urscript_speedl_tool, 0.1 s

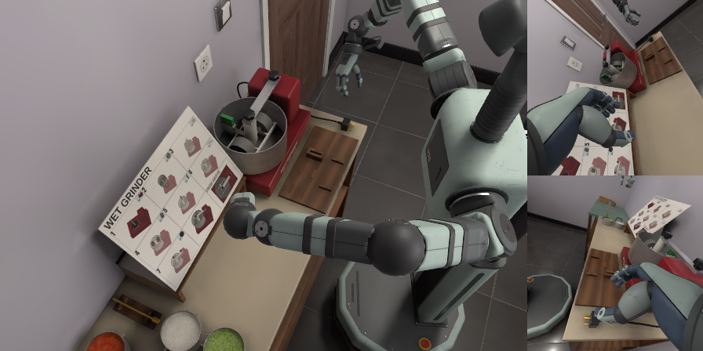R 258 1093 1064, 31 88 -37, -78 1 -62, 51, tips 13 7 104, 20 71 105, 5 71 105, -8 34 55. L -69 939 498, -1 100 0, 9 0 -100, 45, tips 12 -11 104, 18 -68 106, 3 -68 105, -10 -69 102. Base. Camera 2085, -3 83 55, 100 4 0

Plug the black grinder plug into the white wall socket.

speedl(in_tool([0.009, -0.004, 0.001, 0.00, 0.00, 0.00]), a=5) # right
rq_move(95) # right
set_thumb([0.000, 0.000, 0.000]) # right
set_index([0.000, 0.000, 0.000]) # right
set_middle([0.000, 0.000, 0.000]) # right
set_ring([0.000, 0.000, 0.000]) # right
speedl(in_tool([0.009, 0.005, -0.004, -0.01, -0.02, 0.00]), a=5) # left
rq_move(113) # left
set_thumb([0.000, 0.000, 0.000]) # left
set_index([0.000, 0.000, 0.000]) # left
set_middle([0.000, 0.000, 0.000]) # left
set_ring([0.000, 0.000, 0.000]) # left
set_base([0.043, -0.008, -0.01])
